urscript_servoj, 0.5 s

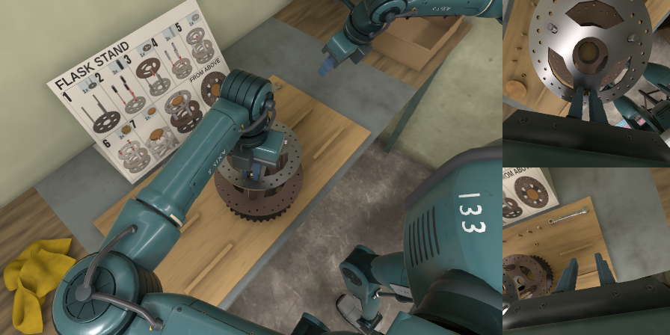R joints 73 64 -69 121 -112 87 61, 460 -272 213, 37 -3 -93, -10 -99 -1, 32. L joints 85 25 -85 104 -93 94 12, 414 53 190, 0 0 -100, -92 -38 0, 12. Torso joints 425. Base. Camera 186 280 724, 38 -37 -85, -74 -67 -3
servoj([1.2803, 1.1144, -1.2127, 2.1128, -1.9615, 1.5269, 1.0570]) # right
rq_move(180) # right
servoj([1.4899, 0.4361, -1.4843, 1.8198, -1.6255, 1.6440, 0.2028]) # left
rq_move(227) # left
set_torso([0.425])
set_base([0.000, 0.000, 0.0000])

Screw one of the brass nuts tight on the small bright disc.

servoj([1.4919, 0.4336, -1.4863, 1.8122, -1.6175, 1.6456, -0.0448]) # left
rq_move(255) # left
set_base([0.000, 0.000, -0.0001])
